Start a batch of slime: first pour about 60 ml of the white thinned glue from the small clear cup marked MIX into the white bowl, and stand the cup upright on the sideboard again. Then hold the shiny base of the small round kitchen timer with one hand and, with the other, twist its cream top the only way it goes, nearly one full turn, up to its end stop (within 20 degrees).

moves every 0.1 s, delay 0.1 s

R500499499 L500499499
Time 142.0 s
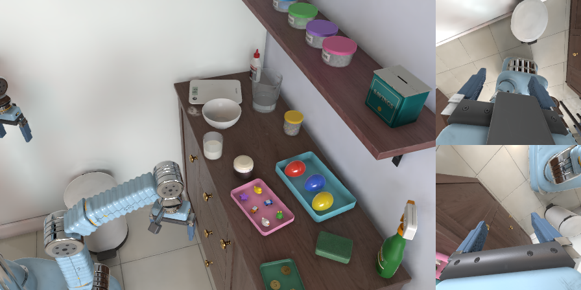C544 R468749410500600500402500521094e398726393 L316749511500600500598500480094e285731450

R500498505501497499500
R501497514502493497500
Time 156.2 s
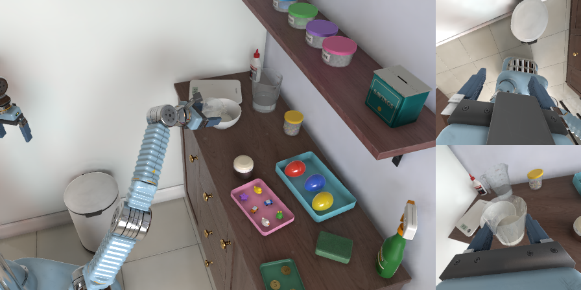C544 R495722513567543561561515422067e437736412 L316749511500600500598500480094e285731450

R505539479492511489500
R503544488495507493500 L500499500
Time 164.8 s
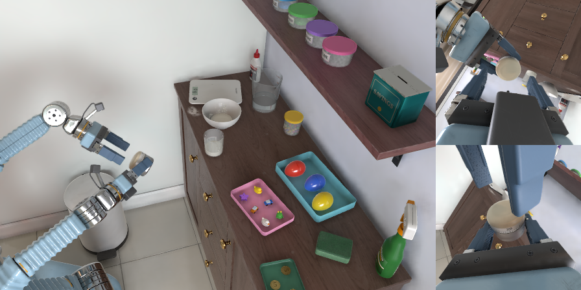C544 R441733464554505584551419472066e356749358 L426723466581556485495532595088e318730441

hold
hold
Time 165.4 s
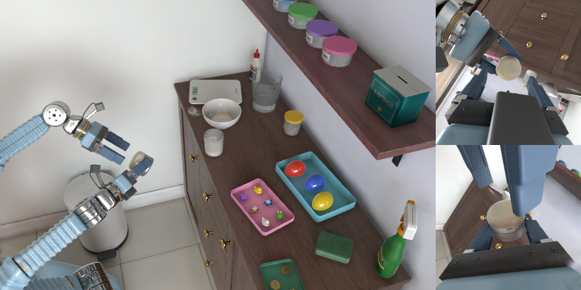C544 R441733464554505584551419472066e356749358 L427724466581556485495532595088e318730441

L515510496500500500494
L515510497
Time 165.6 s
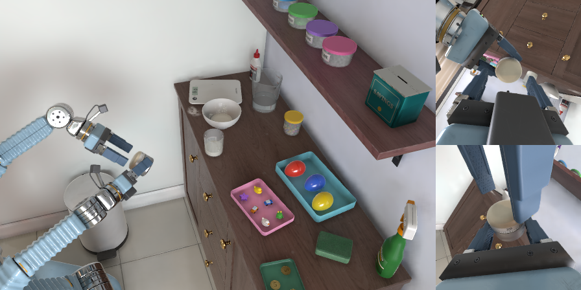C544 R441733464554505584551419472066e356749358 L429725465581557485495532595085e320730440

L512507497500500500494
L507504498
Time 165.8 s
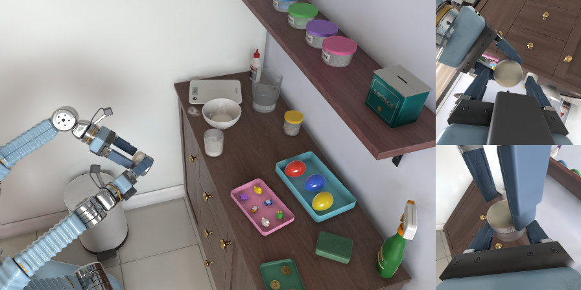C544 R441733464554505584551419472066e356749358 L433728465581557485495532595075e322731440

L504502498
hold
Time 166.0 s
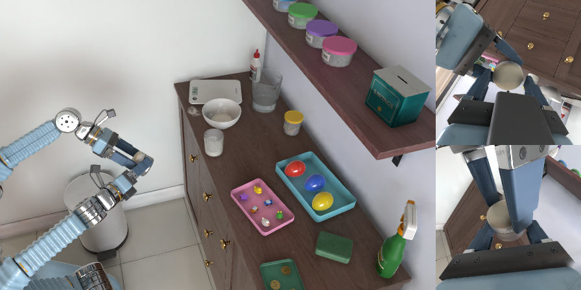C544 R441733464554505584551419472066e356749358 L434729464581557485495532594074e324731440

hold
L499498500
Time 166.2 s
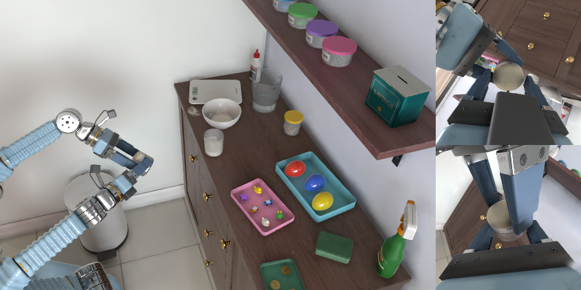C544 R441733464554505584551419472066e356749358 L435729464581557485495532594074e324732440

L499498500500500500481
hold
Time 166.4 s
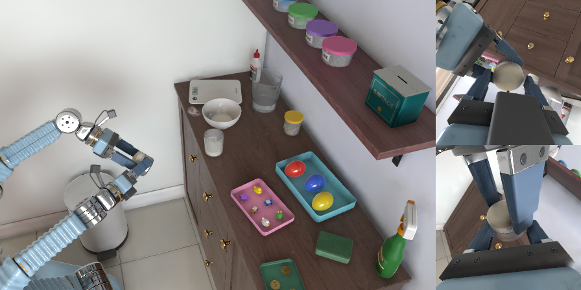C544 R441733464554505584551419472066e356749358 L435729464581557485495532594074e324732440

hold
hold
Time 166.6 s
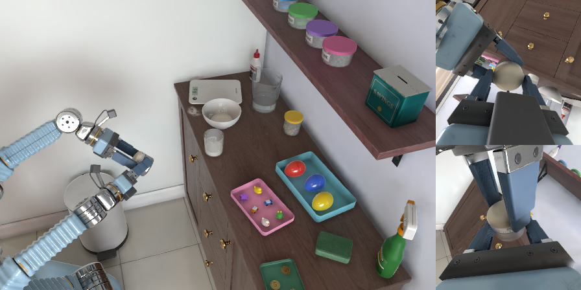C544 R441733464554505584551419472066e356749358 L435729464581557485495532594066e324732440

hold
hold
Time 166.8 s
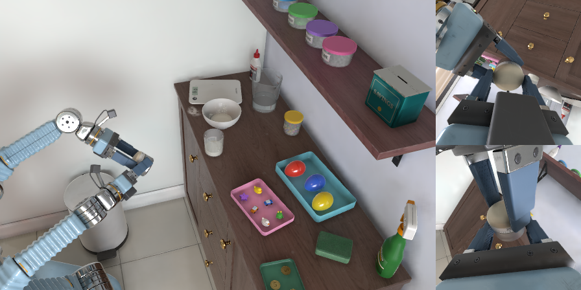C544 R441733464554505584551419472066e356749358 L435729464581557485495532594065e324732441

L499498499510506498500
L499498499521514496500
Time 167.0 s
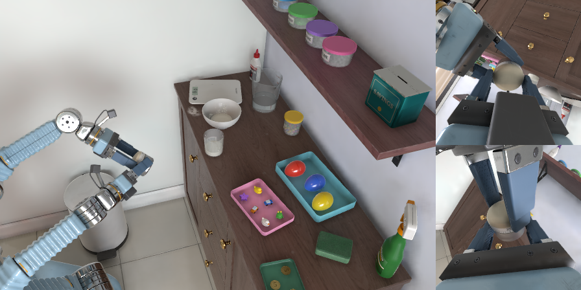C544 R441733464554505584551419472066e356749358 L435729464581557485495532594065e324732441

L499499500532522493500
L499499500540528492500
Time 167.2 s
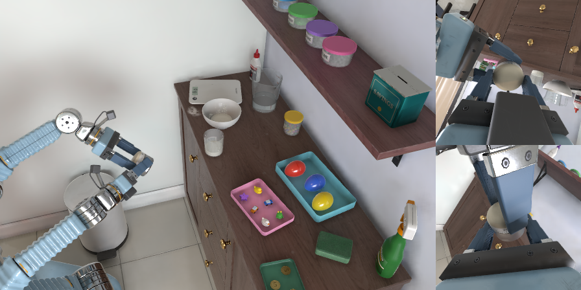C544 R441733464554505584551419471066e357749358 L435729464581557485508514599065e324732441

L499498500544531491500
L499498500546532491500
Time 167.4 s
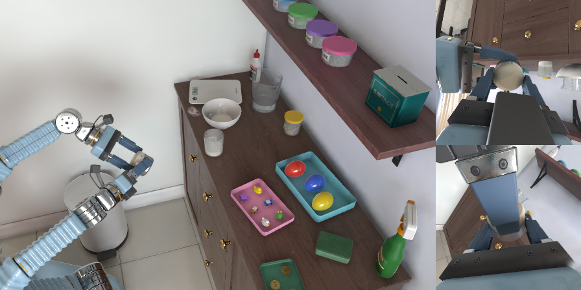C544 R441733464554505584551419471066e357749358 L435729464581557485528485595065e323731442

L499498500546533491500
L499499500546532491500
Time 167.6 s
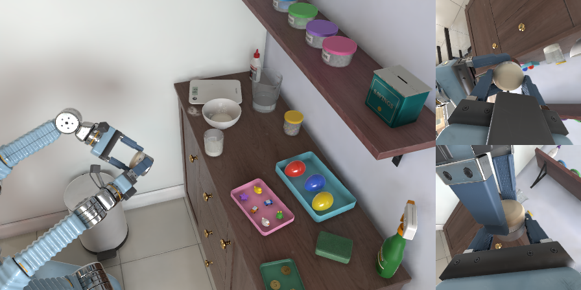C544 R441733464554505584551419471066e356749358 L435729464581557485545455577065e323732443

L499499500545532491500
L499498499545532491500
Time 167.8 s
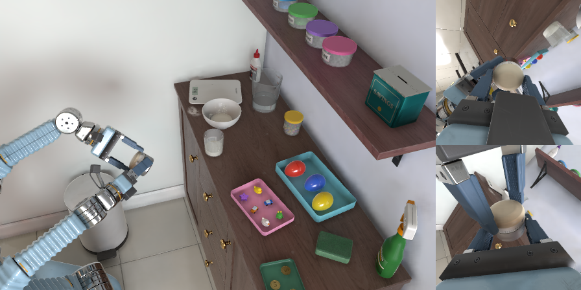C544 R441733464554505584551419472066e356749358 L435729464581557485556432547065e322732444

L499498500546532491500
L499498499546532491500
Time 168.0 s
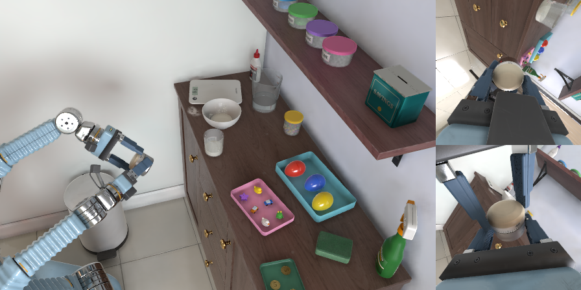C544 R441733464554505584551419471066e356749358 L435729464581557485558419510065e322732445

L499498500545532491500
L499499500545532491500
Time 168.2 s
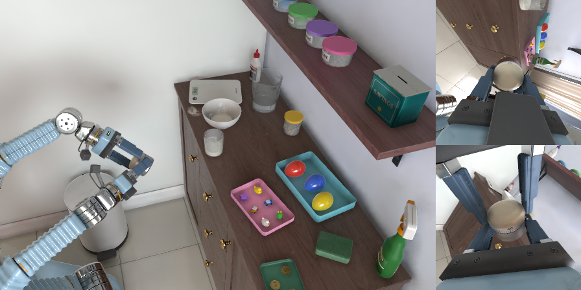C544 R441733464554505584551419471066e356749358 L435729464581557485552419471065e321732446

L499498500545532491500
L499498499545532491500
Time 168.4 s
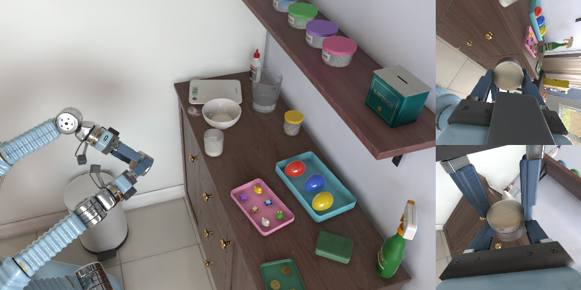C544 R441733464554505584551419472066e356749358 L435729464581557485537431438065e321733448

L499498499545531491500
L499498499546532491500
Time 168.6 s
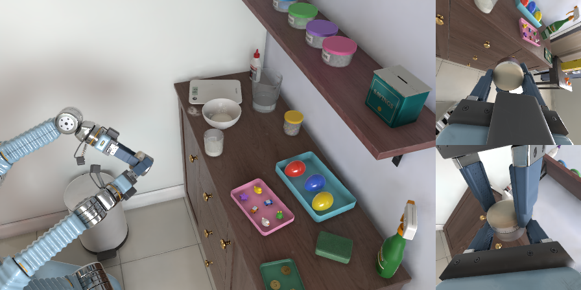C544 R441733464554505584551419471066e356749358 L435729464581557485517453414065e321733449

L499498499546532491500
L499498500546532491500
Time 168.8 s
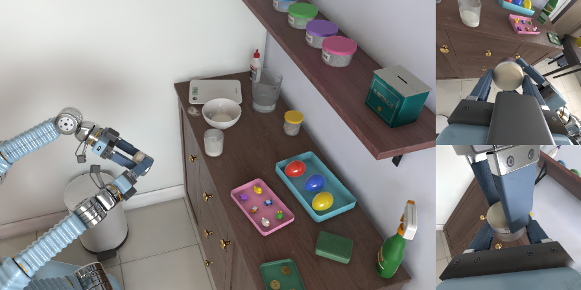C544 R441733464554505584551419471066e357749358 L435729464581557485500474403065e321733450

L499498499545532491500
L499498499546532491500
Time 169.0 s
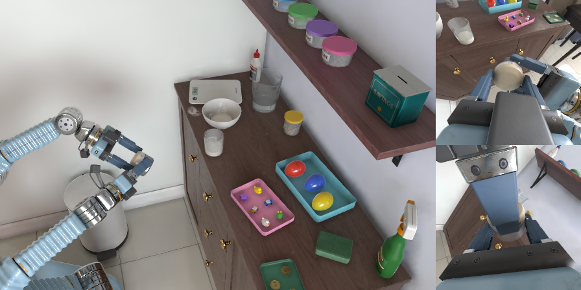C544 R441733464554505584551419471066e356749358 L435729464581557485473514405065e321734451

L499498499545532491500
L499499499545532491500
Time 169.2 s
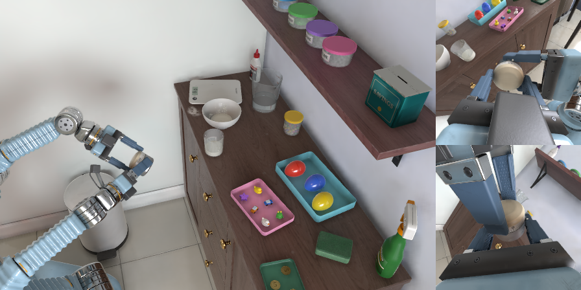C544 R441733464554505584551419471066e356749358 L435729464581557486455544422065e320734453

L499499499546533491500
L499498499546533491500
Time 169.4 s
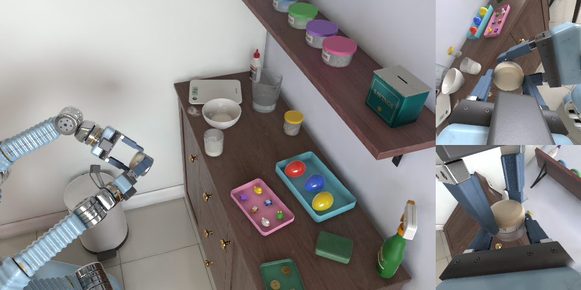C544 R441733464554505584551419471066e356749358 L435729464581557485444568452065e320735454

L499498499545532491500
L499498499545532491500
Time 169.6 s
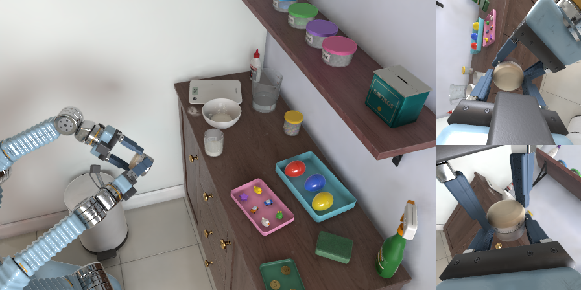C544 R441733464554505584551419471066e356749358 L435729464581557485441578479065e320735455

L499499499545532491500
L499499499545532491500
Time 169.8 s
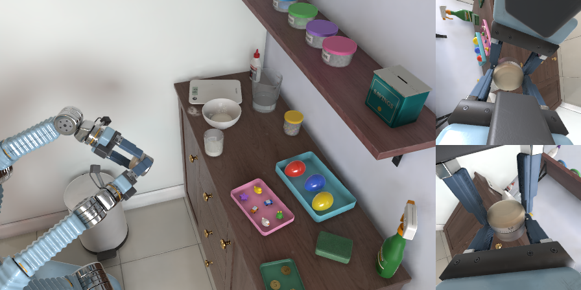C544 R441733464554505584552419471066e356749358 L435729464581557485448581526065e320736457

R499498500 L499499499542529492500
L499498499536525493500
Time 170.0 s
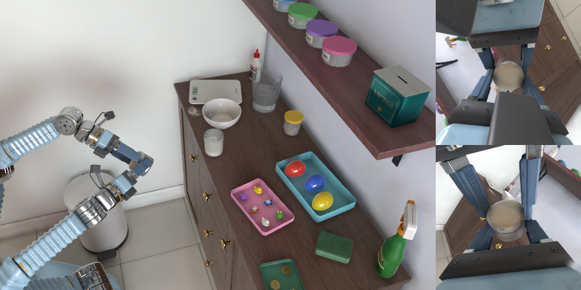C544 R441733464554505584552419471066e356749358 L435729464581556485462570560065e320737458

L499499499529520495500
L499499499522515496500
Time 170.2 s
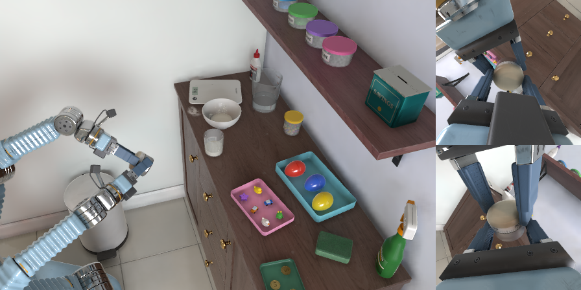C544 R441733464554505584552419471066e357749357 L435729464581556485477555580065e320737460

L499498499515510497500
L499498499509506498500
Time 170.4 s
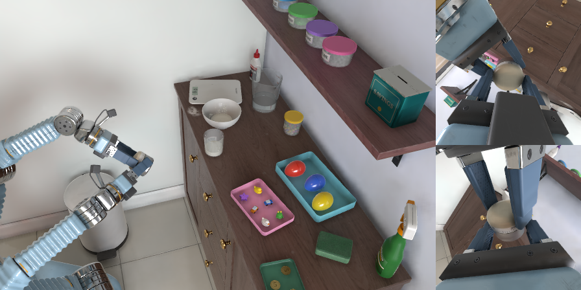C544 R441733464554505584551419471066e357749357 L435729464581557485486543589065e320738460

hold
L499498499502501500500
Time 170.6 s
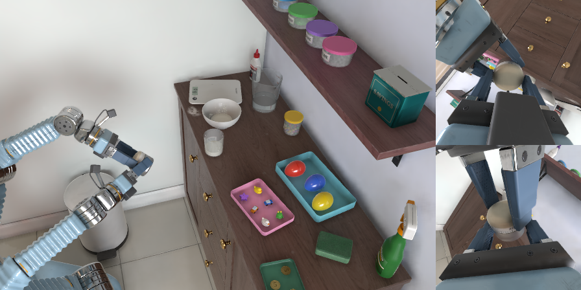C544 R441733464554505584551419471066e357749358 L435729464581557485489539591065e320738461

hold
hold
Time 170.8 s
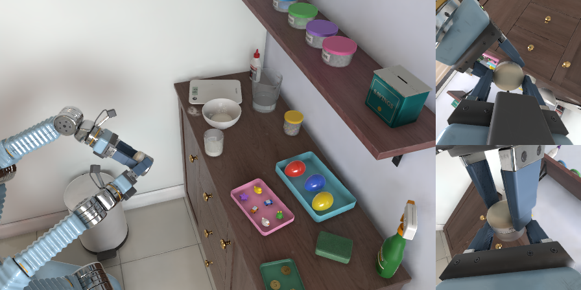C544 R441733464554505584551419471066e357749358 L435729464581557485490539592065e321738461

L499499499500500500510
L499499500500500500508
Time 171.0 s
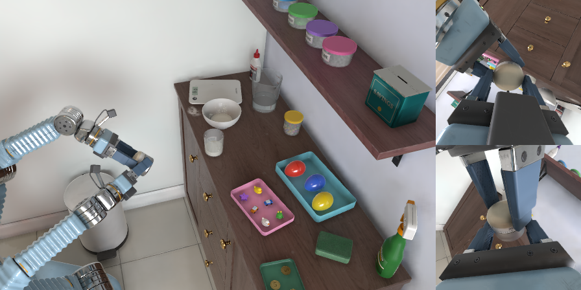C544 R441733464554505584551419471066e357749357 L435729464581557485490539592066e321738461

L499498500
hold
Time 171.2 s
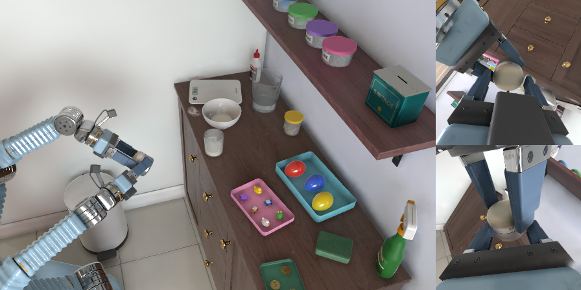C544 R441733464554505584551419472066e356749358 L435729464581557485490539592073e321738461

L499497499
L493494501495496498500
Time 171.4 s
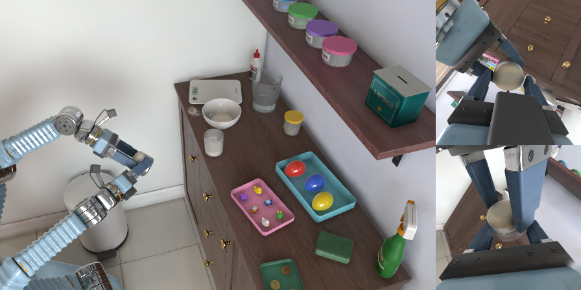C544 R441733464554505584551419472066e356749358 L435729464581557485490539592073e321738461

L487489503488490497500
L481484506476481497500
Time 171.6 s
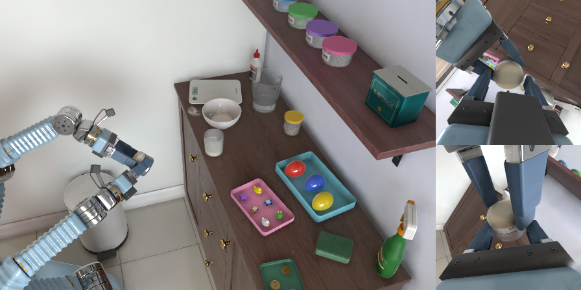C544 R441733464554505584551419472066e356749358 L433728465582555486487543589073e319738461

L480483508465473498521
L479485511457469501500
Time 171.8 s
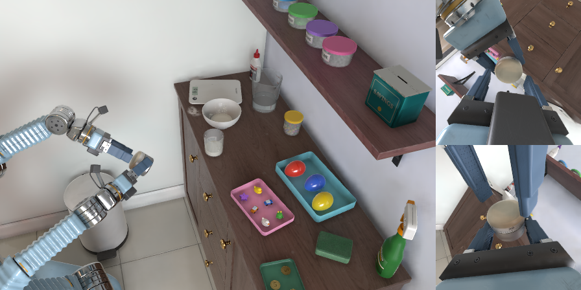C544 R441733464554505584551419472066e357749358 L430725466585551488476559577073e314736460

L480487512455470505500
L481490515455473510500
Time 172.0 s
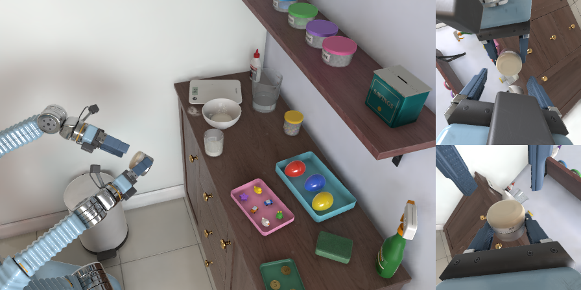C544 R441733464554505584551419472066e357749358 L425722468587548492461579548094e308733457

L482491515456477512500
L484493514463483512500
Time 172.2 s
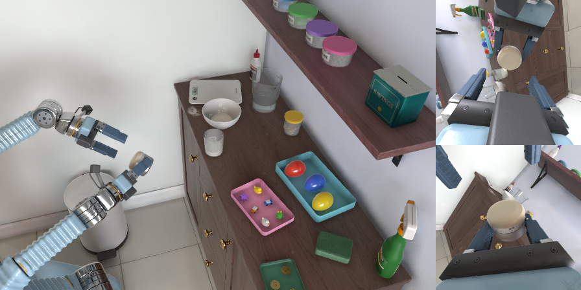C544 R441733464554505584551419472066e356749358 L423721471586550492452585523094e307733456

L488495512474489509500
L493498507487495505500
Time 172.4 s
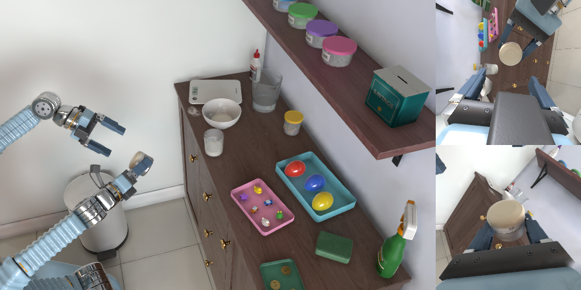C544 R441733464554505584551419472066e356749358 L419719475582555487443581487094e310734457

L497499503495499502500
hold
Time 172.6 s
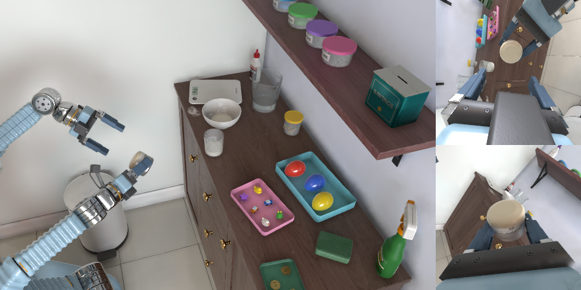C544 R441733464554505584551419472066e356749358 L417719476581556486442579479094e312735458

hold
hold
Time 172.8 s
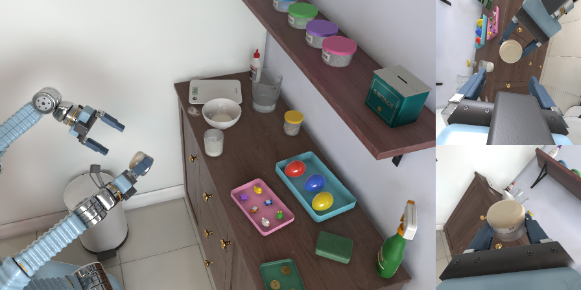C544 R441733464554505584551419472066e356749358 L417719476581557485441578479094e313735458

hold
R508494505504502501500
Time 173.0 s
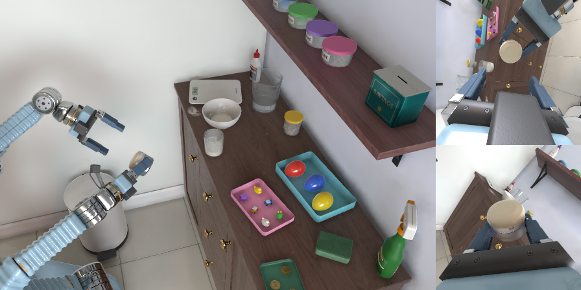C544 R441733464554505584551419472066e356749358 L418719476581557485441578479094e313735458

R519490512508505503500
R533486519515510507500
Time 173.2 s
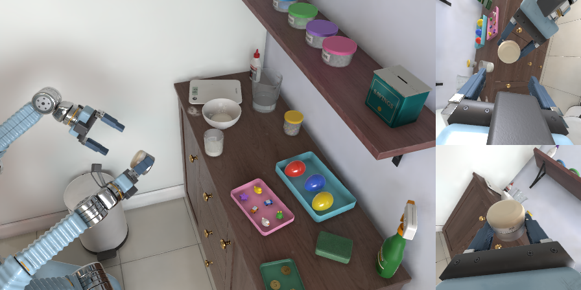C544 R443732466556503583552420468066e358748358 L417719476581556485442579480094e313735458

R541484523520515510500
R546485523524519512500e534469534
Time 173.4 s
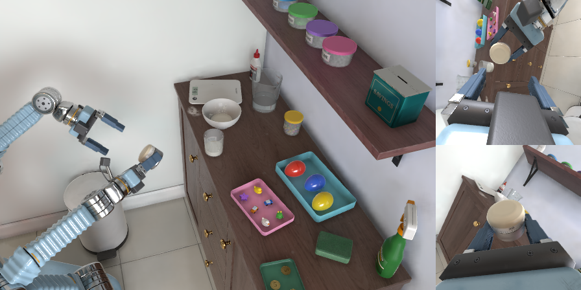C544 R451730470562498579553428456066e363743360 L418719476581556485442579480094e313735458

R546487520525522513500e526471546
R546489517524523513500
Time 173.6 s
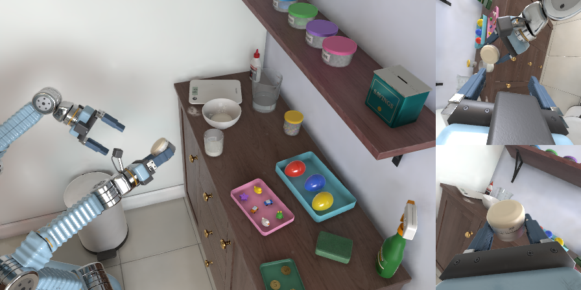C544 R460727475573492568552441438066e370737367 L418719476581556485442579480094e313735458

R545493513522524514500
R546498508520525515500
